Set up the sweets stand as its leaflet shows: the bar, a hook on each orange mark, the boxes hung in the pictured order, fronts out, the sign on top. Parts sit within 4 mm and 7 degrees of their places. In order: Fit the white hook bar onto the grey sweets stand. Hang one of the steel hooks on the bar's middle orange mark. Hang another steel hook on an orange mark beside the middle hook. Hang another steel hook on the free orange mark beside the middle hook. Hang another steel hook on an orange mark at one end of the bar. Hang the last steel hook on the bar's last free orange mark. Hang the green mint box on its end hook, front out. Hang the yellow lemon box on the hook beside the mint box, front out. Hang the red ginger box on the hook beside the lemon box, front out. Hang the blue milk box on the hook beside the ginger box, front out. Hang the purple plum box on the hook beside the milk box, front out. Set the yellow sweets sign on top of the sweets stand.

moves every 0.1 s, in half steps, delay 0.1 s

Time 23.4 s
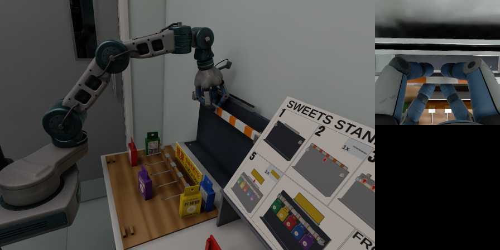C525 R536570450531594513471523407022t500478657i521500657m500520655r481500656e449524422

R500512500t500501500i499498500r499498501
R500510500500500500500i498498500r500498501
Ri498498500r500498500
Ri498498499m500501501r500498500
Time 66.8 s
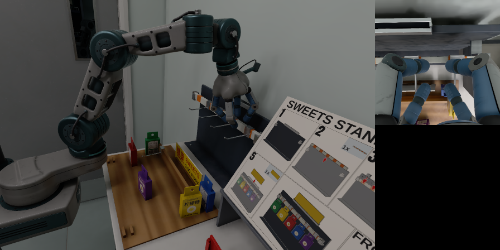C525 R543563409533593518468529410043t500469657i531500657m500531657r469500657e454515396

R414518553516500501500
R412528555514498503500
R416540552513498507500
R422550550511498511500
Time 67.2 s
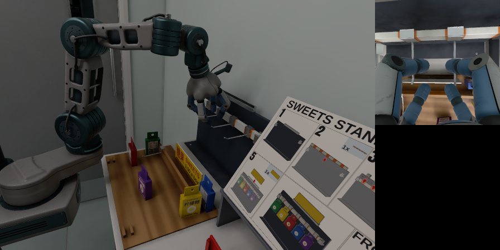C525 R525569421532590528469538413043t500469657i531500657m500531657r469500657e436511403

R427558548509498513500e456498527
R431566545507498514500
R433572543505498516500
R439574539505496516500
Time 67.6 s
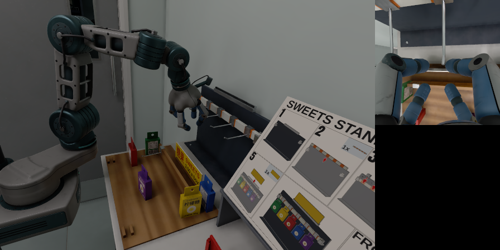C525 R510583432523591534466540415043t500469657i531500657m500531657r469500657e427511408

R443578536503496518500
R443580538503494518500
R445582538503494518500
R447582536503496516500
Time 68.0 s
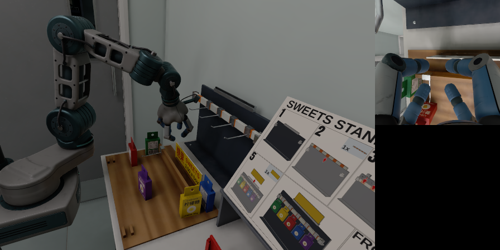C525 R497600440510592538464539415043t500469657i531500657m500531657r469500657e428511409

R448576534503496514500
R452570530501496514500
R466556523501496510500
R477544518502498506500
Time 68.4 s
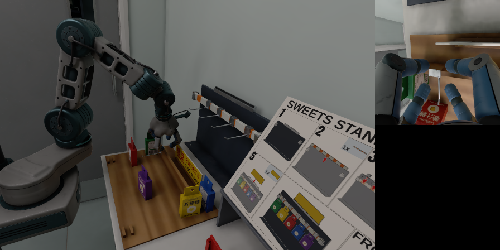C525 R487615446500592539463536415043t500469657i531500657m500531657r469500657e432513411

R487532513500498504500
R495526508
R500524506500500500500
R498524506
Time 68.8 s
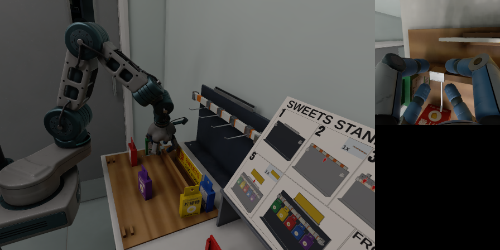C525 R486622449498592539463536414043t500469657i531500657m500531657r469500657e436514412

hold
R500504502
hold
hold
hold
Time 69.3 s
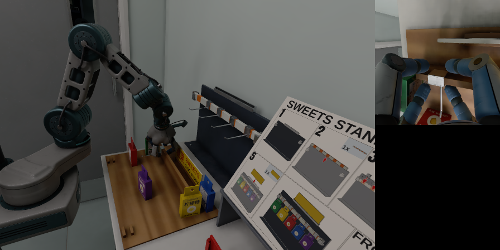C525 R485624449498592540463536414043t500469657i531500657m500531657r469500657e437515412

R502498498
R502498498500500502500t500504500i495500500m500496500r505500500
hold
Rt500504500i495500500r505500500
Rt500504500i495500500m500496500r505500500
